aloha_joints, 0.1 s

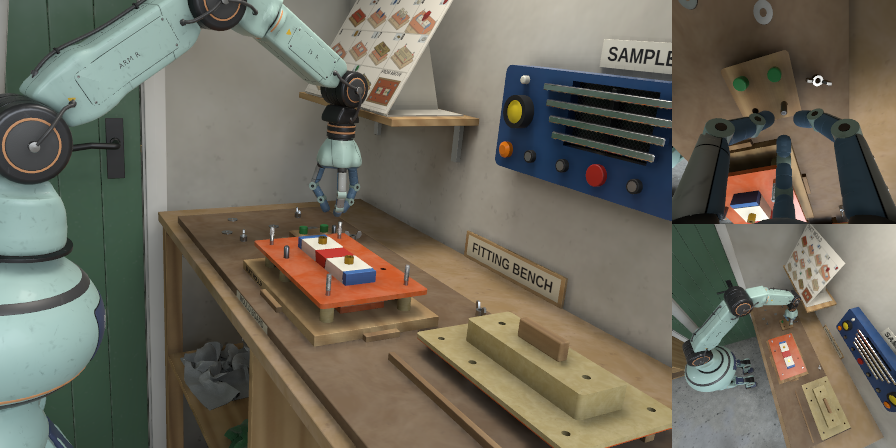R joints -14 42 74 -2 58 60, 578 146 103, -1 0 -100, 71 -70 -1, 26, tips 0 -21 146, 18 10 146, -18 10 146. Torso joints 291. Base. Camera -24 -1074 475, 43 86 -29, 90 -43 6
[-0.243, 0.733, 1.287, -0.031, 1.016, 1.039, 0.18, 0.000, -0.021, 0.146, 0.018, 0.010, 0.146, -0.018, 0.010, 0.146, 0.291, 0.000, 0.000, 0.000]

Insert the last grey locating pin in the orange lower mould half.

[-0.243, 0.740, 1.292, -0.031, 1.002, 1.038, 0.18, 0.000, -0.021, 0.146, 0.018, 0.010, 0.146, -0.018, 0.010, 0.146, 0.291, 0.000, 0.000, 0.000]
